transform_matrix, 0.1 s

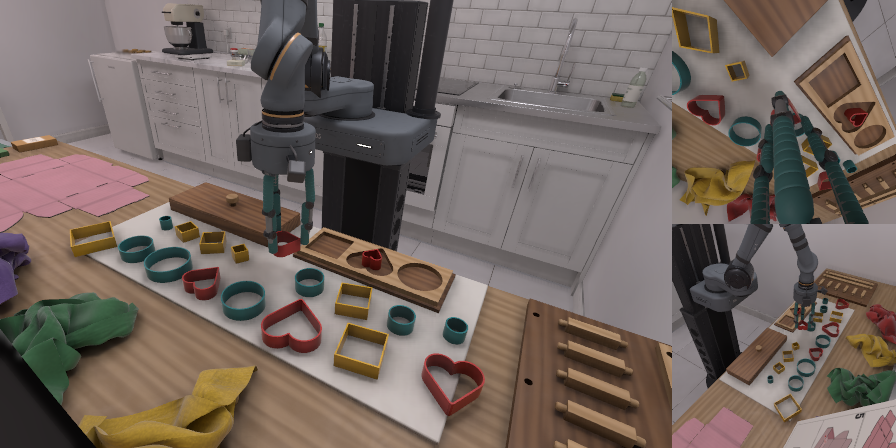R 457 98 85, 2 0 -100, -100 -2 -2, 55. Camera 901 440 437, -76 -41 -50, -49 87 4
matrix: 0.020 -1.000 0.015 0.457 -1.000 -0.020 -0.003 0.098 0.004 -0.015 -1.000 0.085; gripper: 0.055

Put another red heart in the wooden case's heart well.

matrix: 0.320 -0.947 0.003 0.423 -0.947 -0.320 0.003 0.145 -0.001 -0.004 -1.000 0.092; gripper: 0.049
